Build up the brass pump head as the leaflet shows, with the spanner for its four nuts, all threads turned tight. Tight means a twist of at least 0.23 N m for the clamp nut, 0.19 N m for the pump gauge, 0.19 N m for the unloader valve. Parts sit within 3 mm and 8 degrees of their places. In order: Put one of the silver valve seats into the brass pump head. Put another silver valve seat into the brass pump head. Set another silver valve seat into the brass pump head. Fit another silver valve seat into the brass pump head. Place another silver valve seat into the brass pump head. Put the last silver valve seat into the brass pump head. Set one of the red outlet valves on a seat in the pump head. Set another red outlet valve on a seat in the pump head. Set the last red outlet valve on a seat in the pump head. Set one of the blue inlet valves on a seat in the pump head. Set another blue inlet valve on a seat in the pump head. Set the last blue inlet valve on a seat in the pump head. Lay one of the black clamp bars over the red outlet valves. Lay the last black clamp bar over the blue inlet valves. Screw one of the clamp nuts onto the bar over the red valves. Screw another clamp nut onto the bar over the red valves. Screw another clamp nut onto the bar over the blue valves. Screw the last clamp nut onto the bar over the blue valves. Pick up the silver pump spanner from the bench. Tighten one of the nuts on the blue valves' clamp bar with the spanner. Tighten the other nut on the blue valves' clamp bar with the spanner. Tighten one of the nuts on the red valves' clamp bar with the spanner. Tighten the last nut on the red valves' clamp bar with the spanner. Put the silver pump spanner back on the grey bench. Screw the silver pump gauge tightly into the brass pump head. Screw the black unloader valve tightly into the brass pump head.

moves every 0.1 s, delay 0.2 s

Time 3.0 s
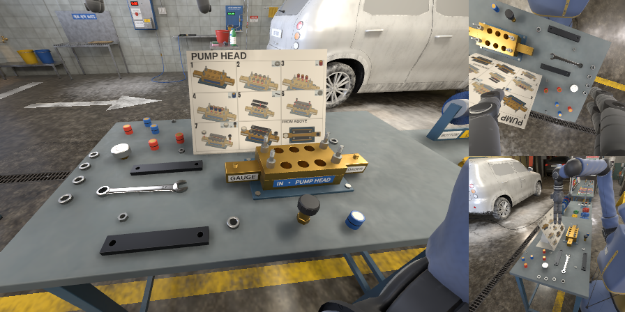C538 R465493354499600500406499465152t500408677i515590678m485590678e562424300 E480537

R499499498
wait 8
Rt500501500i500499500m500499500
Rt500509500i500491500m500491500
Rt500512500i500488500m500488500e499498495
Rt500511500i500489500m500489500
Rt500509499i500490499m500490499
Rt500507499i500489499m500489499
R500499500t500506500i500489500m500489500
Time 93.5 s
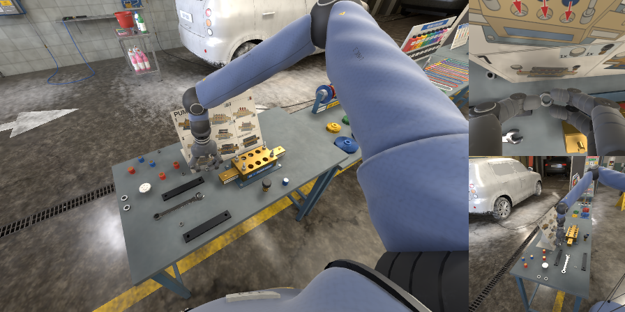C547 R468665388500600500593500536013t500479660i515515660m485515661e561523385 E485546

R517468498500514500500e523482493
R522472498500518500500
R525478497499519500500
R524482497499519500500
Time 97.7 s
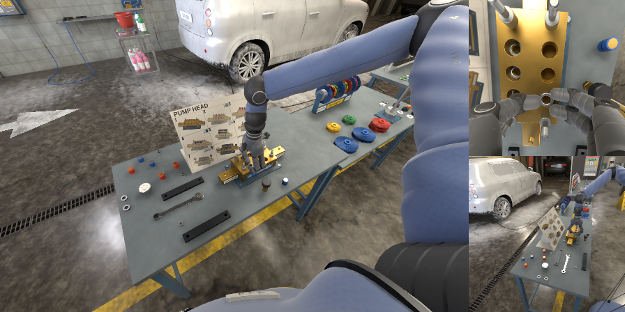C547 R519656385500600500552500415013t500479659i515515661m485515661e615524372 E485546

R499501499
R499502499
hold
Rt500509495i500494498m500493497
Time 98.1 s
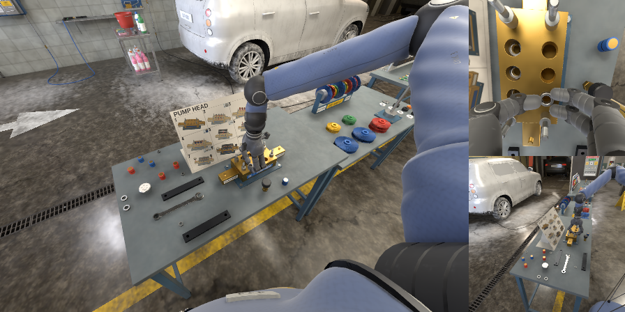C547 R519657385500600500552500415013t500480659i515515661m485516661e615524372 E485546

R500499499t500503498i500498499m500498499
Rt500499500i500501500m500501500
Rt500497500i500502500m500502500
Rt500496500i500504500m500504500
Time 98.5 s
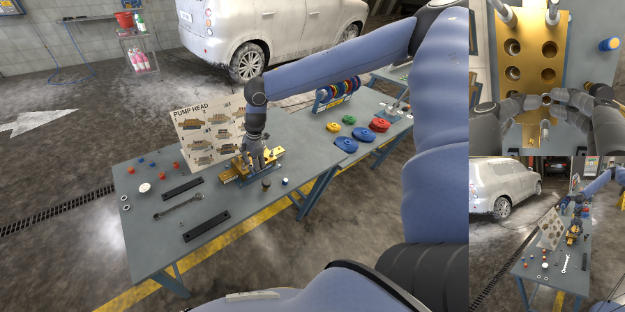C547 R519657385500600500552500415013t500480659i515515661m485516661e615524372 E485546

Rt500495500i500505500m500505500
Rt500497500i500508500m500506500
Rt500499499i500506499m500504499
Ri500503499
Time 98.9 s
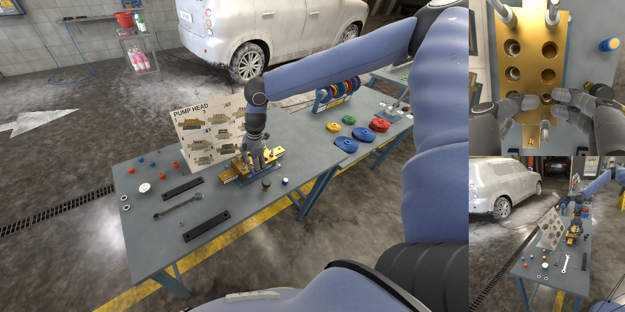C547 R519657385500600500552500415020t500476659i515518661m485519661e615524372 E485546

Rt500501500
hold
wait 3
R499491499
R499484498
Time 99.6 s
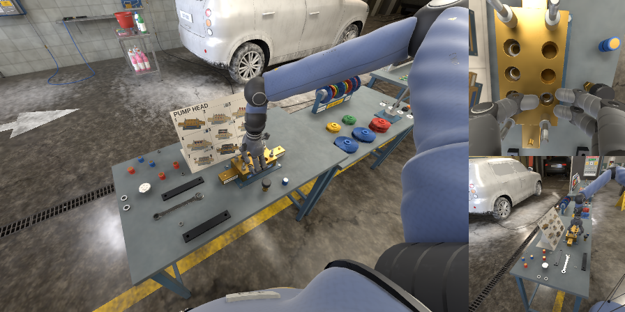C547 R519657385500600500552500415025t500476659i515523660m485523660e615524372 E485546

R499479496500502500500
R500479493500504500500t500496500i500504500m500504500
R502482484500510500500t500488500i500512501m500513501
R505488475500516499500t500485507i500520514m500521514e509495494
